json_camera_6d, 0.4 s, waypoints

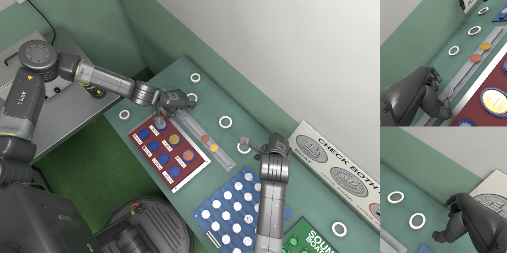R 253 72 850, -9 24 97, 65 -72 24, 48, tips 15 4 124, 15 90 124, 6 43 74, -10 40 66, -21 39 59. L -32 -53 986, 9 40 91, -93 35 -6, 31, tips 16 -15 107, 16 -79 108, 6 -43 74, -10 -41 63, -22 -40 57. Base. Camera 911, -9 -39 -92
{"right": {"position": [0.253, 0.072, 0.850], "rotation": [-0.757, -0.648, 0.087, 0.647, -0.723, 0.244], "gripper": 0.048, "thumb": [0.015, 0.004, 0.124], "index": [0.015, 0.090, 0.124], "middle": [0.006, 0.043, 0.074], "ring": [-0.010, 0.040, 0.066], "little": [-0.021, 0.039, 0.059]}, "left": {"position": [-0.032, -0.053, 0.986], "rotation": [0.346, 0.845, -0.407, -0.933, 0.354, -0.059], "gripper": 0.031, "thumb": [0.016, -0.015, 0.107], "index": [0.016, -0.079, 0.108], "middle": [0.006, -0.043, 0.074], "ring": [-0.010, -0.041, 0.063], "little": [-0.022, -0.040, 0.057]}, "base": [0.000, 0.000, 0.000]}

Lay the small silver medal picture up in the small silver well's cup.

{"right": {"position": [0.252, 0.072, 0.849], "rotation": [-0.757, -0.647, 0.088, 0.647, -0.723, 0.244], "gripper": 0.048, "thumb": [0.015, 0.004, 0.123], "index": [0.015, 0.090, 0.124], "middle": [0.006, 0.043, 0.074], "ring": [-0.010, 0.040, 0.066], "little": [-0.021, 0.039, 0.059]}, "left": {"position": [-0.028, -0.052, 0.993], "rotation": [0.336, 0.853, -0.400, -0.937, 0.345, -0.051], "gripper": 0.031, "thumb": [0.015, -0.015, 0.108], "index": [0.016, -0.078, 0.108], "middle": [0.006, -0.044, 0.073], "ring": [-0.010, -0.040, 0.066], "little": [-0.021, -0.039, 0.059]}, "base": [0.000, 0.000, 0.000]}
